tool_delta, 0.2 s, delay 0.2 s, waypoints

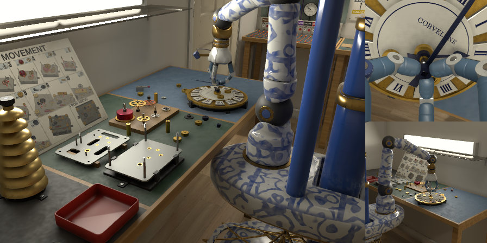R 147 413 1269, -1 100 3, 45 -2 89, 12, tips 0 -16 133, 11 7 133, -11 7 133. Base. Camera 1269, 1 41 91, 100 -2 0

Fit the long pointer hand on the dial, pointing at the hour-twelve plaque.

R500500510501499502489t500507496i492494494m508493494 B500500500
